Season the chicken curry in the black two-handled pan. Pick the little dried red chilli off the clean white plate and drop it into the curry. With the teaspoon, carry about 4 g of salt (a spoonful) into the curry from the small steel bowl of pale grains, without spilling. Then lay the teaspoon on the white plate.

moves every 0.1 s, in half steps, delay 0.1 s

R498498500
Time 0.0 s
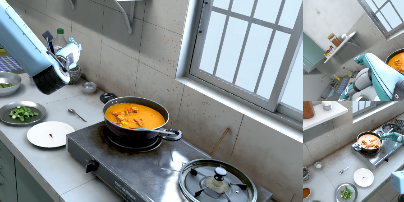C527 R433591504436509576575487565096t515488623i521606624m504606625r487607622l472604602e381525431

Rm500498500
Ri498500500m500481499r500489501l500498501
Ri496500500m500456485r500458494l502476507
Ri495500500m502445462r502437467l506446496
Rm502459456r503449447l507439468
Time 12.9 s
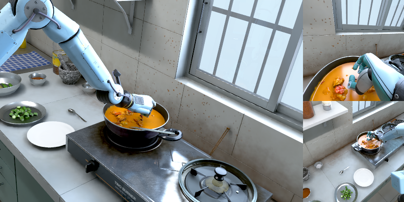C527 R513659536510579560597479511012t517528607i517564608m506544572r490542560l478541555e425555472

Rt500501500r500500502
Rm500500501r500500502l500500502
Rr500500502
Rr500500502l501500501
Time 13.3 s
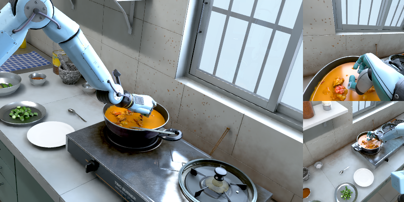C527 R513659536510579560597479511011t517528607i517565608m506543574r490542563l478540557e425555472

Rl501500501
Rr500499501l501499501
Rr500499501
hold
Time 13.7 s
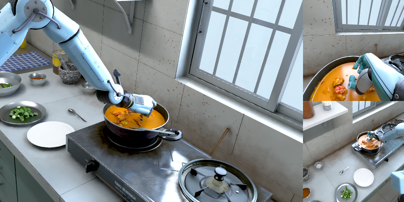C527 R513659536510579560597479511011t517529607i517565608m506543574r490541565l479540559e425555472

R491494505500498500500r500499501l500499501
R480490514496496500500
R456482532490488499500
R430474555480480498500
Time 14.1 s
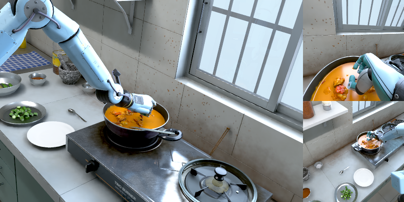C527 R512658538509580559597479512011t517529607i517565608m506543574r490540566l478539560e423554472

R402470574474472497500e436468519
R378468592468466497500
R361472598464464498500
R351478601462462498500
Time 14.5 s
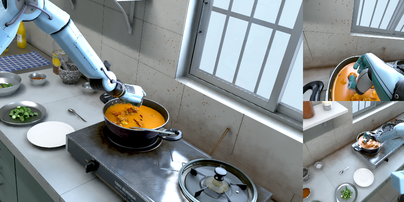C527 R496655549503587549594481529011t517529607i517565608m506543574r490540566l478539560e413549476

R347488601462460498500
R345500600460460498500
R345514596460460496500
R346528592462460496500
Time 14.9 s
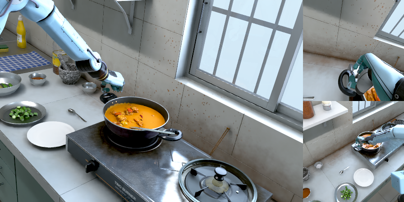C527 R472654564495596529585488552011t517529607i517565608m506543574r490540566l478539560e402546480

R357546581464460496500
R374564569466462498500
R402570552470468499500
R430562533478476500500
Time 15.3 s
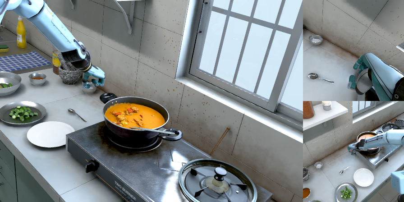C527 R450662576493599508572499570011t517529607i517565608m506543574r490540566l478539560e398550488

R458546518486484499500
R479524506492492499500
R490510503
hold
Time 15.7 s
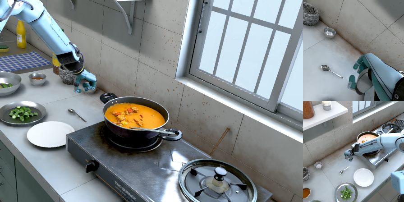C527 R444669579494600499565505576011t517529607i517565608m506543574r490540566l478539560e398553492

hold
hold
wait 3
R500498496
hold
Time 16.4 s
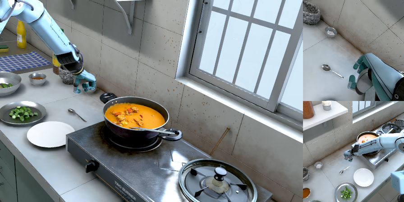C527 R443669579494600499565505576011t517529607i517565608m506543574r490540566l478539560e398553492

hold
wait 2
R498502498
R500512498e500514502
R500530500e498530504
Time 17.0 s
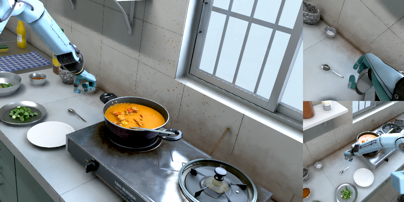C527 R444669578494600499565505576011t517529607i517565608m506543574r490540566l478539560e398554492

R500548500e495546508
R500562500e493556511
R500562498e495558510
R500562498e495558508
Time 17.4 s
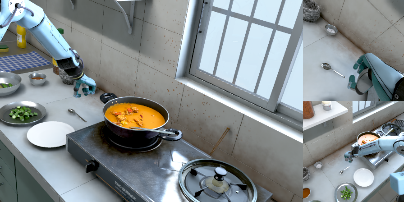C527 R444677578494600499565505576011t517529607i517565608m506543574r490540566l478539560e398562494

R498556498e496556504
R498556498e496556504
R498554500e496556504
R498556500e495556506
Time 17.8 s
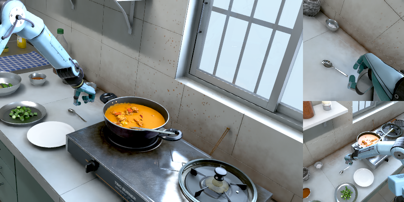C527 R444687578493600499565505576011t517529607i517565608m506543574r490540566l478539560e397571494

R498552500e496554504
R498546498e494550499
R496532498e492540495
hold
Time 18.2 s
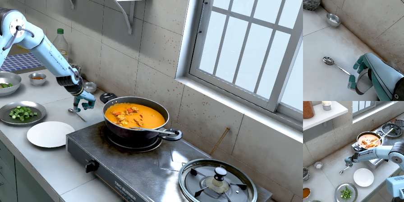C527 R444695578493600499565505576011t517529607i517565608m506543574r490540566l478539560e396579495

hold
hold
hold
R500506502
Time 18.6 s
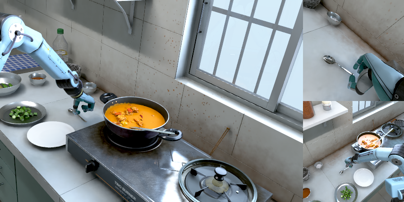C527 R444697578494600499565505576011t517529607i517565608m506543574r490540566l478539560e396580494

R502514504
R505530509
R507540513
R509544513
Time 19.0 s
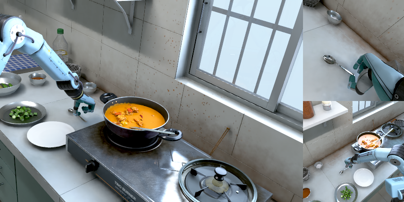C527 R444700580493600499565505576011t517529607i517565608m506543574r490540566l478539560e397583497

R507542511
R505534507
R502528502
R500518500
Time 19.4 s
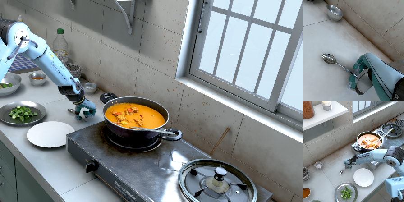C527 R446706581493600499565505576011t517529607i517565608m506543574r490540566l478539560e398587501

R498512498
hold
hold
R498502498
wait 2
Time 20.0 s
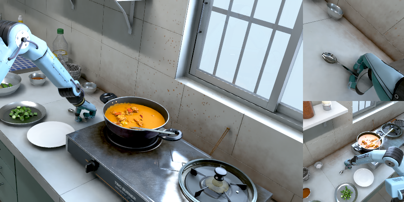C527 R446708581494600499565505576011t517529607i518565607m506543574r490540566l478539560e398588501

Rt500504500i500497501
Rt500505500i500496501
Ri500495501
Ri500495500
Rt500502500i500495500
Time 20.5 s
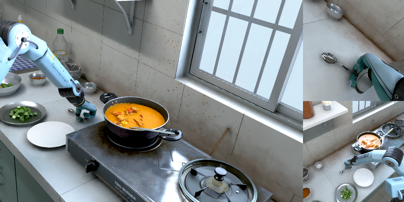C527 R446708581494600500565504576004t517533607i518561608m506543574r490540566l478539560e398588501

Ri500495500
Rt500502499i500495500
Rt500503500i500496501
Ri500496501
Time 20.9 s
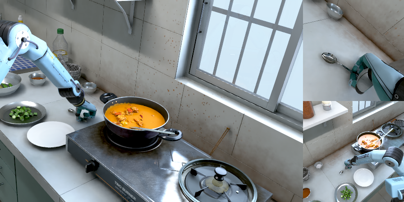C527 R446708581494600499565505576000t517536606i519555608m507543574r490540566l478539560e398588501

Rt500499500i500499500
Rt501501498i501498498m500500498r500500498l501501498
Rt501502497i501497497m500500497r500500497
Rt501504498i501496499m500500497r500500497l501500497
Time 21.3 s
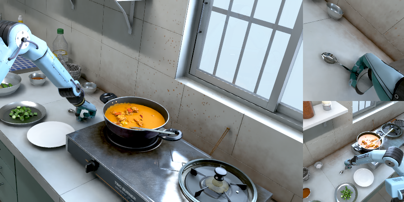C527 R446708581494600499565505576000t518535606i519554607m507543572r490540564l479539558e398588501

Rm500500497r500500497l500500497
Ri500497500m500500497r500500497
Rm500500497r500500497l500500498
Rm500500497r500500497l501501498
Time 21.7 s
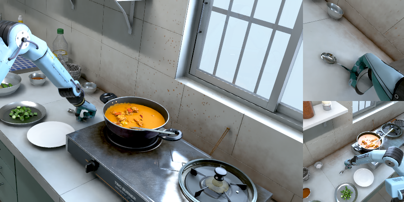C527 R446708581494600499565505576000t518535606i519553607m507543569r490540561l479539555e398588501

hold
Rm500500497r500501498l500501498
R498498498
R498496498
R498490498m500501499r499501499l500501499
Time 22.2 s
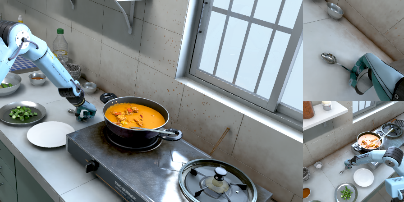C527 R446708581493600499565505576000t518536606i519553607m507543565r490541558l479541553e398588501

R498484498
R498476498
R498472498
R498464500
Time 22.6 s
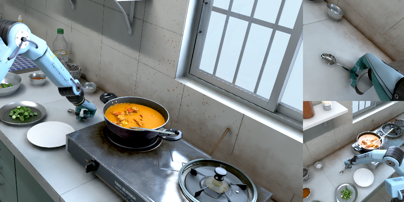C527 R445706581494600499565505576000t518536606i519553607m507544564r490541557l478542552e398586500

R498456500
R500454500
R500458498
R500470498
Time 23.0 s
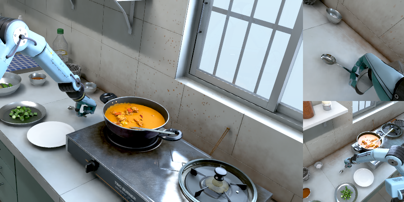C527 R445699581494600499565505576000t518536606i519553607m507544564r490541557l478542552e397583497

hold
R498490500
hold
hold
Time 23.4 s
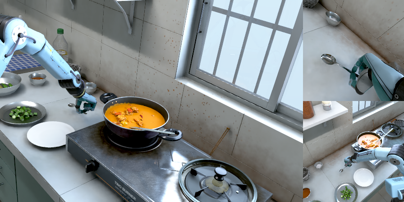C527 R446697581494600499565505576000t518536606i519553607m507544564r490541557l478542552e397582496

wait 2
R501492508500498496500t500505498i500497499m500500501
R506484523501498492500r500501501l501499501
R511470547500494484500m500500502
R517460572498490478500r500500502
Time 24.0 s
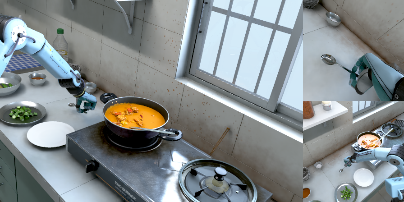C527 R447695584497600499564503576000t517536607i519553608m507544565r490542558l479541553e396583497

R522450597497486470500l500500501
R524448615496484463500
R525448627496484459500m500500501
R524450633496482457500
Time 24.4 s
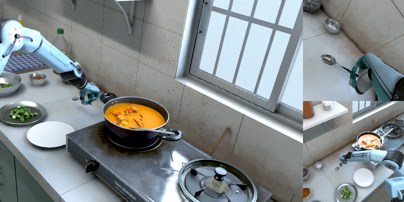C527 R450689598512599498559495581000t517536607i519553608m507544566r490542559l478541554e390590506

R524454637498482458500
R522458639499482456500
R519464643499482456500
R517468641497482455500
